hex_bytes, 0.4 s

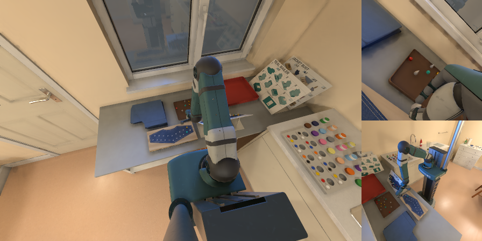R 59 850 512, 0 100 0, -17 0 99, 3, tips 15 33 124, 16 59 125, 7 44 68. Base. Camera 933, 0 86 51, 100 0 0

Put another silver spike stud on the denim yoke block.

A2042381C7FC7F766EFFF800800800800800800800800800800800800
